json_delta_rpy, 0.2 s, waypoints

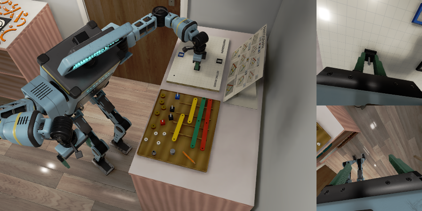R 394 -338 236, 0 0 -100, 0 -100 0, 110. L 414 556 41, 0 0 -100, -38 93 0, 24. Base. Camera 994 -493 1239, -39 45 -80, 78 62 -4

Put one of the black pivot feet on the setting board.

{"left": {"position": {"x": 0.1, "y": 0.0, "z": 0.2}, "rotation": {"roll": -0.4, "pitch": 0.3, "yaw": 0.0}, "grip": 0.31}, "base": {"forward": -0.3, "left": 0.1, "turn_left": 0.0}}
